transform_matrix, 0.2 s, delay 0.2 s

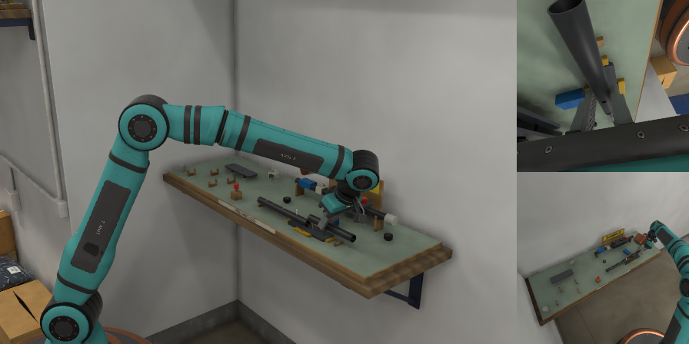R 512 -555 65, 20 49 -85, -93 37 0, 22. Camera -777 -1100 710, 81 48 -33, 51 -86 0
matrix: -0.310 -0.930 0.196 0.512 -0.792 0.367 0.488 -0.555 -0.526 -0.003 -0.850 0.065; gripper: 0.022

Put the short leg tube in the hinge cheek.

matrix: -0.301 -0.934 0.194 0.512 -0.798 0.358 0.484 -0.555 -0.522 -0.009 -0.853 0.044; gripper: 0.000
